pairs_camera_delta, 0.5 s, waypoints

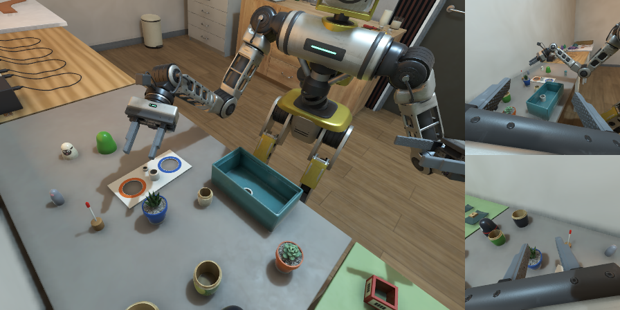R -209 -10 549, -20 91 -35, -97 -23 -5, 46. L 373 -10 501, -97 -18 15, 21 -37 90, 110. Base. Camera 572, 10 -72 -68

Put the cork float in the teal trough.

R: position x=-96 y=+63 z=-31 rotation rx=+3.3 ry=+16.3 rz=+5.7 grip=-10 | L: position x=+0 y=+0 z=+0 | base forward=+0 left=+0 turn_left=+0.0
